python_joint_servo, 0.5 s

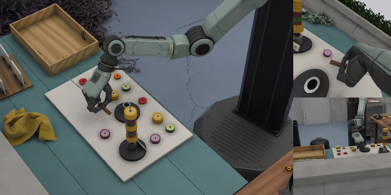R joints 38 36 68 25 -74 -28, 695 -343 811, 4 13 -99, 99 -14 2, 3, tips 22 39 128, 25 68 130, 8 52 80, -14 49 71. Torso joints 576. Camera 1543 618 2275, -51 -43 -74, -64 77 -1
arm.servo_j([0.661, 0.632, 1.191, 0.429, -1.295, -0.484])
arm.gripper.move(0.003)
arm.move_thumb(0.022, 0.039, 0.128)
arm.move_index(0.025, 0.068, 0.130)
arm.move_middle(0.008, 0.052, 0.080)
arm.move_ring(-0.014, 0.049, 0.071)
torso.move(0.576)

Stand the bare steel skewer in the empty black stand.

arm.servo_j([0.548, 0.463, 1.583, 0.137, -1.354, -0.474])
arm.gripper.move(0.000)
arm.move_thumb(0.023, 0.044, 0.126)
arm.move_index(0.025, 0.064, 0.128)
arm.move_middle(0.008, 0.053, 0.076)
arm.move_ring(-0.014, 0.050, 0.068)
